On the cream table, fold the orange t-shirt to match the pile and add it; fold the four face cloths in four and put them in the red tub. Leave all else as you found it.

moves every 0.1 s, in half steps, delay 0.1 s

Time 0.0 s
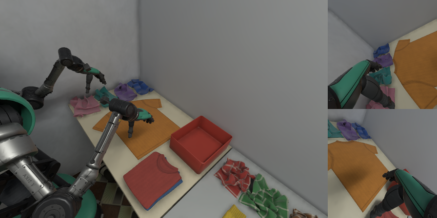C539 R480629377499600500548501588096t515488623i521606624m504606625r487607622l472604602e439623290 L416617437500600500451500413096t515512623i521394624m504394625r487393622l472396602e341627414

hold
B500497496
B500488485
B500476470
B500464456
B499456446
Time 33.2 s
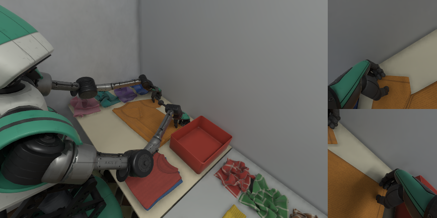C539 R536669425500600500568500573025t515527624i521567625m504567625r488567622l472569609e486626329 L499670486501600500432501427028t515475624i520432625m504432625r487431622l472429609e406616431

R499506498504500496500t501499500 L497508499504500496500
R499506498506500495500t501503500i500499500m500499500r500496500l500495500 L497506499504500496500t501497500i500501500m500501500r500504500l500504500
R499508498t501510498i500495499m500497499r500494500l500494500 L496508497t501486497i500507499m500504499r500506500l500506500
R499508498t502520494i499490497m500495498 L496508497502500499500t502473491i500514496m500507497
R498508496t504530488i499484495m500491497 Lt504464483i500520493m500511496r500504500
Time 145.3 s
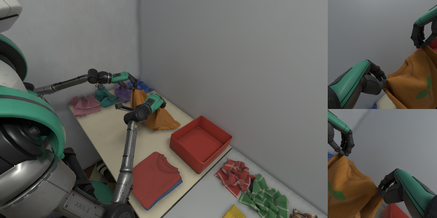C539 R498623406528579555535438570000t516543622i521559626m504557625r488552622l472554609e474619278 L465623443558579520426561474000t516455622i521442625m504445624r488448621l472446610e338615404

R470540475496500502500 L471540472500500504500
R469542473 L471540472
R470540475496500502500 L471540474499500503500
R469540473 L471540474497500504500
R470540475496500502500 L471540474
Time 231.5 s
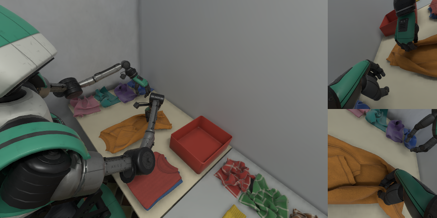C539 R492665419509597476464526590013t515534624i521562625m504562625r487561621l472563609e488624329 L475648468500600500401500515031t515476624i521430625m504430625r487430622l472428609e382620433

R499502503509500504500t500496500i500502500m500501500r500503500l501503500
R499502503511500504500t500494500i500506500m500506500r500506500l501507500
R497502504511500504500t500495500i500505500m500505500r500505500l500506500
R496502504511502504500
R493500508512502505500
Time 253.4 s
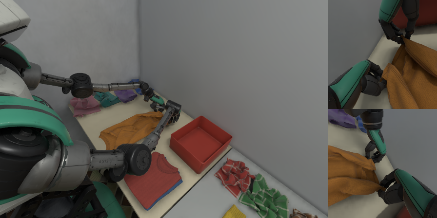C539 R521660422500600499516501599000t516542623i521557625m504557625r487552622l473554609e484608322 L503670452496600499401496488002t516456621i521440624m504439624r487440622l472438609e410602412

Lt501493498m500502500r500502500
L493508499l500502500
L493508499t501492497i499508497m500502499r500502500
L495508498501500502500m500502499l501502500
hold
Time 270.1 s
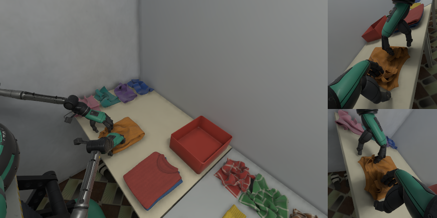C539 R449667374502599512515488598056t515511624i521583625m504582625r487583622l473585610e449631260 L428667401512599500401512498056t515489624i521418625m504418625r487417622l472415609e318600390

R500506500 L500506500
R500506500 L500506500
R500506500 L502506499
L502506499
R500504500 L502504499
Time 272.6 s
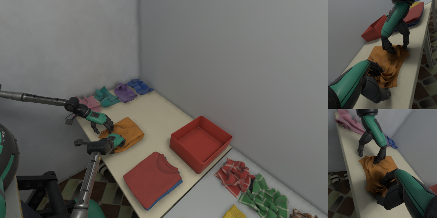C539 R449669374502599513515487598033t515524624i521571625m504573625r488568622l473570610e449631260 L428669401512599500401512498051t515485624i521420625m504420625r487420622l473418609e318602389

Rl500499500
R500506500 Lt500499500i500500501r500504500l500504500
Rt500497500i500502500m500501500r500503500l500503500 Lt500494500i500503500m500501500r500506500l500505500
Rt500494500i500505499m500503500r500508500l500508500 L501506502t501486498i500507499m500503499r500505500l500505500
R502504499t500493501i500506500r500509500l500510500 L501504502t501479496i500511498m500506499r500503500
Rt500493501m500503501 Lt499503500i500501500m500502501r500499500l500498500
Rt500493501i500504501 L498504501r500498500
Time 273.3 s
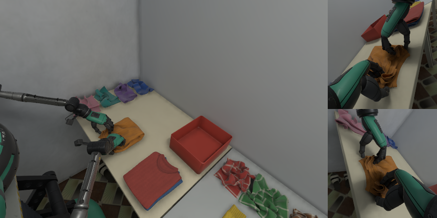C539 R449669374502599512515488598040t515521624i521575625m504576625r488576622l473578610e449631260 L429669401512599500401512498030t516470622i521426625m504423624r487425622l473423609e319602389

Rt500493500i500503500m500502501 L498506501t499513502m500500501r500497500l500498500
Li500497501
Rt500501500i500499500m499500500r500496500l500497499 Lt501500500i500499500m500500501r500503500l500504500
Rt500509499i500495499m500498499r500494500l500494499 L500504500t501494500i500503500m500501500r500506500l500506500
Rt501517497i500491499m500496499 Lt501486498i500507499m500503499
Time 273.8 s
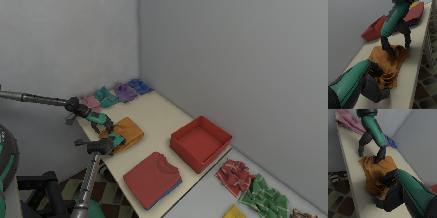C539 R449669374502599512515488598044t515517624i521577625m504577625r488575622l473578609e449631260 L429669401513599500401513498043t515482624i521424625m504423625r487424622l473423609e319602389

R501504502t501523495i500489498m500494499l500497500 Lt501480496i500511498m500505499
Rt501515497r500498500l500498500 Lt501484496m500506499r500503500l500502500
R500504500t501511497i500492498m500494499r500497500l500497500 L498506501t501487496i499510498m500507499r500504500l500503500
R500504500t500503500i500495500m500495500r500496500l500495500 Lt500495499m500505500r500505500l500504500
Rt499497502i500498501r500496500 Lt499502501i500503500r500505500l500504500
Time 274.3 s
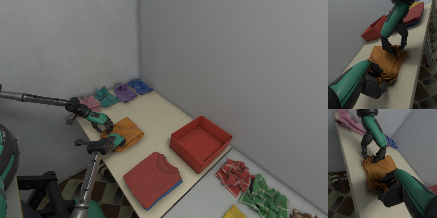C539 R449669375502599512515488598012t517541620i521566623m504571624r488569622l472572609e449631261 L429670401513599500401513498013t517460620i521435623m504430624r487430622l472428609e319602389

R500504500t499494503i500500501m500498501r500496500l500496500 L498504501t499506503i500500501r500504500l500504500
R500506500t499494502r500496500l500497500 Lt499507503m500501501r500504500l500503500
Rt500495501m500498500r500498500 Ll500503500
Rt500494501i500502500r500501500l500501500 L499506503t500503501r500504499
R500504500t499493502i500501501m500496501 Lt500497499i500502500m500503500l500502500
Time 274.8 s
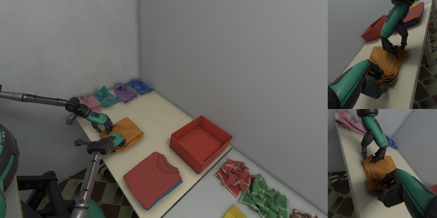C539 R449669375502599513515487598018t516534623i521565624m504569625r488565622l472566609e449631261 L429669400513599500401513498019t515467623i521435624m504431625r487434622l472434609e319602389

R501504502t500501500m500499500r500499500l500499500 L501506502t501490497i500505499m500505499
R501506502t501511497i500496499m500498499 Lt501488496i500506499
Rt502519494i500492498m500496498 L498504501t501491498m500504499r500502500l500501500
R500504500t501517495i500492498m500495499 Lt501491497i500507498m500505499l500502500
L498506501t501491497i500507498r500502500
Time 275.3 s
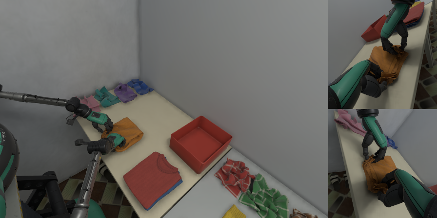C539 R449669375502599513515487598008t516542621i521563624m504568624r488564622l472566609e449631261 L429669400512599500401512498008t516459621i521438624m504434624r487437621l472436609e319602389

R500504500m500496500r500498500l500499500 Lt501491496i500508498m500505499r501503500l500502500
Rt501509497i499492498m500496500l500498500
Rr500497500l500497500 Lt500490496m500505499l500501500
R501506502i500491498m500496499 L499506503i499508498r500502500l500501500
Rt501510496m500495499r500498500l500498500
R501504502 L500506500r500502500l500501500
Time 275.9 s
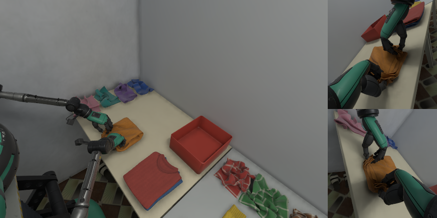C539 R449669375502599513515487598005t516543621i521562625m504565624r488561622l472563609e449631261 L430669401513599500401513498005t516459621i521440624m504437624r488440622l472439609e319603389

Ri499491497r500498500 Lt501489496i500508498m500505499r500502500l500501500
Rt501511495l500499500
Lt501488496r500502500l500501500
L498506501i499509497r500503500l500502500
R502504499m501496499 Lt501487495m501505498
hold
Lm500505499
R500504500
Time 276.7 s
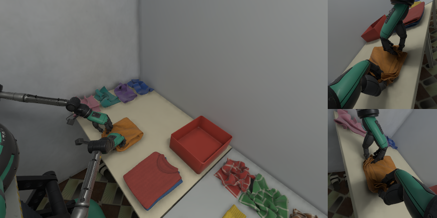C539 R449669376502599512515487598005t516543621i520562625m504564624r488560622l472561609e449631262 L430669401512599500401512498004t516459622i520441624m504439624r487442622l472441609e320603389

hold
Li500510497
hold
L496504502r500502499l500501500
R502498499 L498500501t501486495
R503492501 L499494503
R504480503 L500482504m501505498
R504470504498500501500 L502472504499500503500t501486494i499511496m501506498r500502500
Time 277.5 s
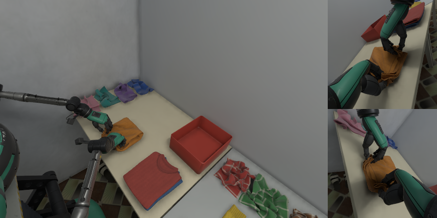C539 R450667376502599512515488598004t516543621i520562625m505563624r488560622l472561609e449631262 L430668401512599500401512498003t516458622i521441625m504439625r487443622l472442609e319602390

R506460504i500490497m500496499 L504462504l500501500
R507456505 L504456504
R507456505497500499500e523490515 L505456506501498502500m500505498
R505458506t501511496r500499500e538486517 L504458504t501486494
R508462507e536486518 L508460507499500503500
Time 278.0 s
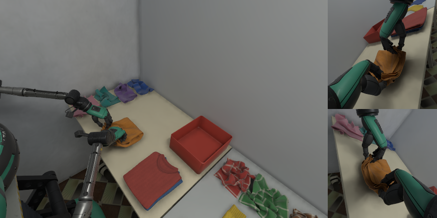C539 R451657377502599510515489598004t516543621i521561625m505563625r488560622l472561609e454629265 L431658402510599501401510497003t516458622i520441625m504440625r487445622l472443609e319599392

R512462510496500502500l500499500 L511460508
R516460514t501512495r500499499 L515458513499500503500
R520458517m500496499 L516458514499500503500
R520460517498500501500i499489497e527482527 L517458516499500503500
R520460517r500499500e538474528 L520460517
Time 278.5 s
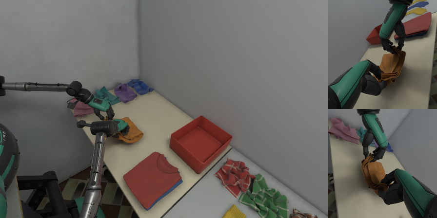C539 R455647380501600509515491599003t516543622i521562625m504562625r488559621l472560609e459626271 L434647405508600499400508498003t516458622i520441625m504440625r487445622l472443609e323598395

R521464516497500499500m500496498e536474527 L520464517501500502500
R519468515497500499500t501513495r500498500l500499500 L516470514501500502500
R513476513498500501500 L512476510501500502500
R509482509e517486512 L508484507
Re518488505 L504490504
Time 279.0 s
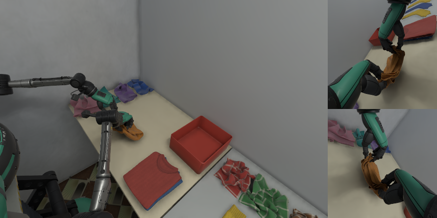C539 R459640384501600507515493599003t516543622i520562625m504562624r488558622l472559609e465622277 L438641409507600500400507498003t516458622i520441625m504440625r487445622l472443609e327598397

Ri500488496
hold
hold
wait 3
R506490504 L506492504
R513480512498500501500 L513482512501500502500
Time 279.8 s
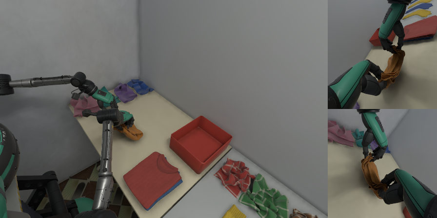C539 R460640384501600507515493599003t516543622i521561625m504562624r488558622l472559609e467621277 L438640409507600500400507498003t516458622i520441625m504440625r487445622l472443609e328598398

R521466521e529470526 L521466521
R529456526497500499500e538460532 L529456526499500503500
R537446529497500499500e540454536 L532446529499500503500
R534442528e538450537 L531444527
R527442522498500501500e532452533 L527442522501500502500
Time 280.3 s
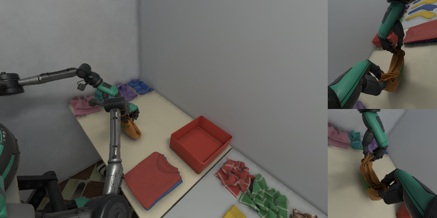C539 R467629390501600505515495599003t516543622i521561625m504562624r488558622l472559609e475611285 L445629415505600500400505498003t516458622i520441625m504440625r487445622l472443609e338599401

R519446515496500500500 L519446515501500502500
R512452505 L512450505502500504500
R509454496498500501500e518472509 L509454496
R513456485498500501500e522474500 L511456486499500503500
R517456480e521476498 L513456478499498503500
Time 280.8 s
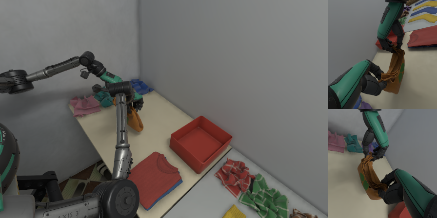C539 R470616391500600502515498599003t516543622i521561625m504562624r488558622l472559609e480603289 L449617416502600500400502498003t516458622i520441625m504440625r487445622l472443609e345596404

R519460475498500501500 L518460473500500504500
R522462473496500500500 L522464471
R523472471 L522472469
R523478471 L523480466
R521488465 L521488465
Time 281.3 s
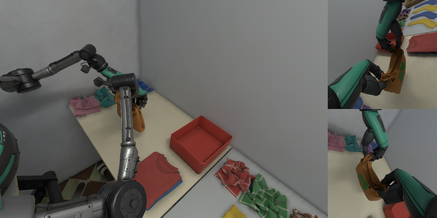C539 R476609384500600500515500599003t516543622i521561625m504562624r488558622l472559609e484600286 L454609409500600500400500498003t516458622i520441625m504440625r487445622l472443609e353596406

R522492462 L522494462
R522498455 L521496456
R522498451 L522496449
R523498444 L521498443
R523498439 L523498439
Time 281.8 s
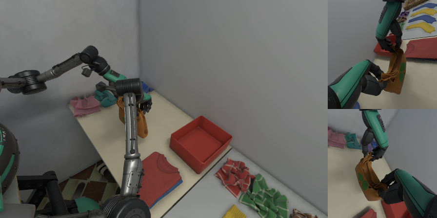C539 R481608373500600500515500599003t516543622i521561625m504562624r488558622l472559609e487602276 L459608397500600500400500498003t516458622i520441625m504440625r487445622l472443609e360597405

R523496435 L523498435
R522496431 L522498431
R519498430 L521498429
R520498428 L520498428498500501500
R520498428 L518496428
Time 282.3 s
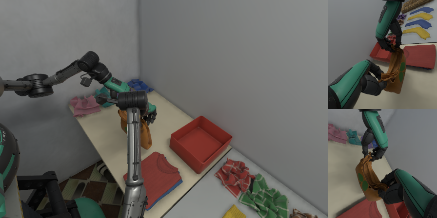C539 R486607355500600500515500599003t516543622i521561625m504562624r488558622l472559609e489603260 L465607380500600500400500498003t516458622i520441625m504440625r487445622l472443609e369600402

R518498428 L518498428
R517498431 L517500431
R515498432 L516500434
R513498436 L514498437
R513498440 L513498440
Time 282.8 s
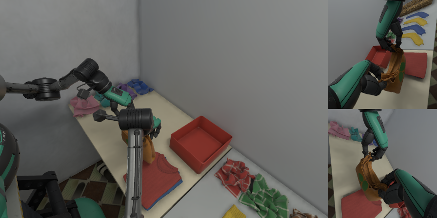C539 R490607338500600500515500599003t516543622i521561625m504562624r488558622l472559609e488601241 L469607363500600500400500498003t516458622i520441625m504440625r487445622l472443609e379601398

R511500445 L511498445
R509500451 L509500451
R507500456 L507500456
R506502459 L505502457
R505506457 L504504458
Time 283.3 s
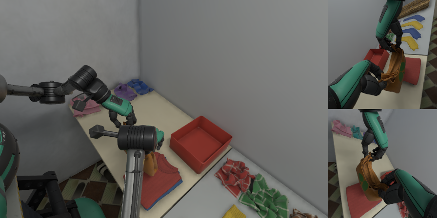C539 R493607326500600500514500599003t516543622i521561625m504562624r488558622l472559609e485597227 L471607351500600500400500498003t516458622i520441625m504440625r487445622l472443609e387602393

R504508458500502500500 L504508458
R504510458 L503510461
R503510461 L503512461
R504510462 L502512463
R503512465 L501512466
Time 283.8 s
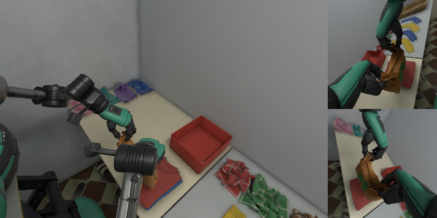C539 R493609316500600500515500599003t516543622i521561625m504562624r488558622l472559609e479594216 L472610341500600500400500498003t516458622i520441625m504440625r487445622l472443609e391604389

R503512470 L502510472
R499510476 L501508475
R500506482 L501506484
R499504489 L499504489
hold
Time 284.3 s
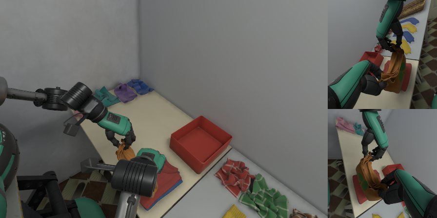C539 R494612310500600500515500599003t516543622i521561625m504562624r488558622l472559609e473597211 L472612335500600500400500498003t516458622i520441625m504440625r487445622l472443609e393605387

R499500498
hold
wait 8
R499498503 L499500503 B500499500
R496498506 L496500506 B499497500
R496500509 L496500509 B499495500
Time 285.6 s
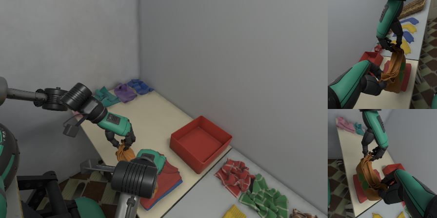C539 R494611310500600500515500599003t516543622i521561625m504562624r488558622l472559609e474596211 L472612335500600500400500498003t516458622i520441625m504440625r487445622l472443609e393605386

R495500512 L494498510 B498494500
R494500514 L493498513 B498492500
R491500518 L491500518 B497491500
R489498519 L489500519 B497489500
R488498521 L488500521 B497488500
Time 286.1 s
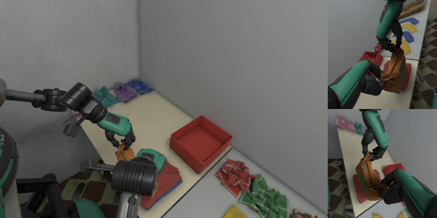C539 R494612310500600500515500599003t516543622i521561625m504562624r488558622l472559609e479595209 L472612335500600500400500498003t516458622i520441625m504440625r487445622l472443609e391605385

R487498524 L487498524 B497486500
R488500526 L488500526 B496486500
R487500529 L487500529501498502500 B496485500
R484500530 L483498529 B496484500
R484498530 L482498531 B496483500
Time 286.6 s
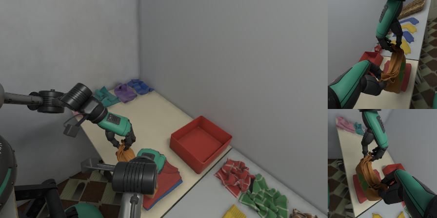C539 R494612310500600500515500599003t516543622i521561625m504562624r488558622l472559609e487595209 L472612335500600500400500497003t516458622i520441625m504440625r487445622l472443609e389605381

R485500532 L485500532 B495483500
R484498530 L484500530 B495483500
R483498533 L484500530 B495483500
R482498531 L482498531 B495483500
R485500532 L485500532 B495483500
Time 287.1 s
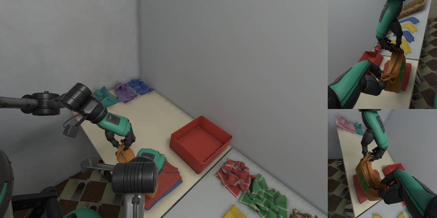C539 R494612310500600500515500599003t516543622i521561625m504562624r488558622l472559609e493600210 L472612335500600500400500497003t516458622i520441625m504440625r487445622l472443609e386605377

R484500530 L485500532 B496483500
R486498529500498500500 L486500529 B496484500
R486498529 L486498529 B496485500
R487500527 L487498527 B496485500
R486500525 L486498525 B497486500
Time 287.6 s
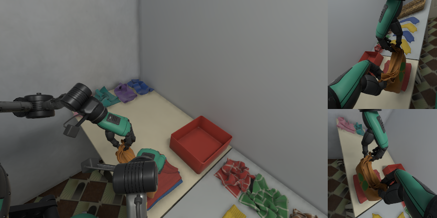C539 R494612310500600500515500599003t516543622i521561625m504562624r488558622l472559609e499603212 L472612335500600500400500497003t516458622i520441625m504440625r487445622l472443609e383604372

R488498521 L488500521 B497488500
R490498521 L490500521 B497489500
R489498519 L490500521 B497490500
R490500516 L492498515 B497491501
R495500512 L492498511 B498494500
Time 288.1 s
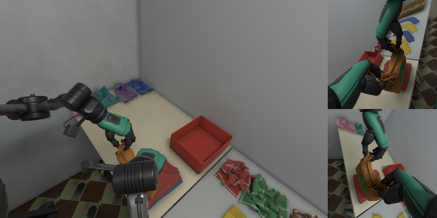C539 R494612310500600500515500599003t516543622i521561625m504562624r488558622l472559609e502604213 L472612335500600500400500497003t516458622i520441625m504440625r487445622l472443609e381603369

R496498509 L494500510 B499495500
R496500506 L496500506 B499497500
L498500505
hold
hold
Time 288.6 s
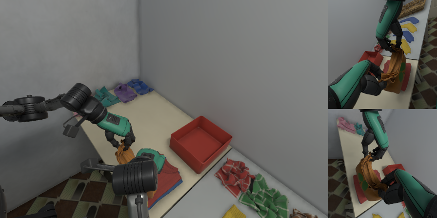C539 R494612310500600500515500599003t516543622i521561625m504562624r488558622l472559609e503605214 L472612335499600500400499497003t516458622i520441625m504440625r487445622l472443609e380603368

R500498500
hold
hold
hold
hold
hold
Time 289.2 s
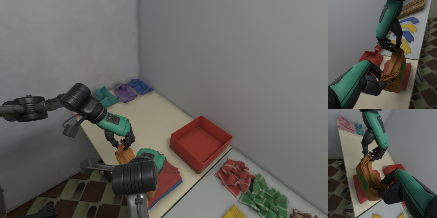C539 R494612310500600500515500599003t516543622i521561625m504562624r488558622l472559609e503605214 L472612335499600500400499497003t516458622i520441625m504440625r487445622l472443609e380603368

R496500496 L496500496
R490502489502500499500 L488500490501500497500
R482502482504500500500 L481502485500500496500
R476504478506500499500 L476502478501500493500
R474506475508500498500 L474504475501502493500
